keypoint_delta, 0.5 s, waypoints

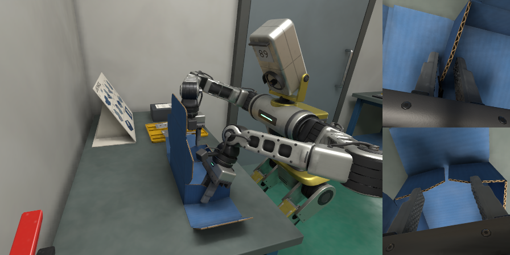R -1 384 737, 0 100 0, 95 0 30, 62. L 49 442 515, -40 91 -12, -28 0 96, 22. Base. Camera 1269, 1 39 92, 100 -3 0

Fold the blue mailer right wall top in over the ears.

R499492499506501503497500500 L500516502505500479493500521 B500500500
